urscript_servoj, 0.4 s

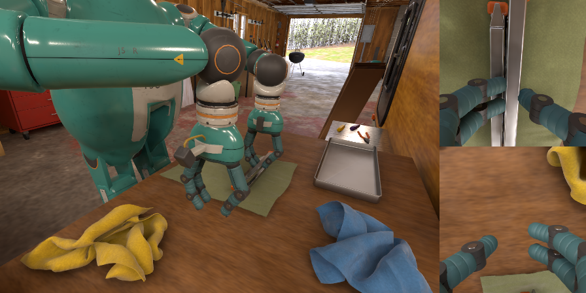R joints 67 57 -58 96 79 -90 -130, 479 -232 883, -1 0 -100, -100 -1 1, 30, tips 0 -24 145, 12 23 147, -12 23 146. L joints 71 26 -61 85 -113 94 69, 460 25 845, 0 0 -100, 100 2 0, 10, tips 0 13 145, 12 -13 146, -12 -13 146. Torso joints 484. Base. Camera 655 -511 1138, -47 78 -41, 85 53 3
servoj([1.1687, 0.9873, -1.0116, 1.6684, 1.3739, -1.5718, -2.2734]) # right
rq_move(195) # right
set_thumb([0.000, -0.024, 0.145]) # right
set_index([0.012, 0.023, 0.147]) # right
set_middle([-0.012, 0.023, 0.146]) # right
servoj([1.2405, 0.4596, -1.0600, 1.4898, -1.9748, 1.6397, 1.2044]) # left
rq_move(236) # left
set_thumb([0.000, 0.013, 0.145]) # left
set_index([0.012, -0.013, 0.146]) # left
set_middle([-0.012, -0.013, 0.146]) # left
set_torso([0.484])
set_base([0.000, 0.000, 0.0000])

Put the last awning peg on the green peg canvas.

set_thumb([0.000, -0.023, 0.145]) # right
set_index([0.012, 0.022, 0.146]) # right
set_middle([-0.012, 0.022, 0.146]) # right
rq_move(214) # left
set_thumb([0.000, 0.020, 0.145]) # left
set_index([0.012, -0.020, 0.147]) # left
set_middle([-0.012, -0.019, 0.146]) # left
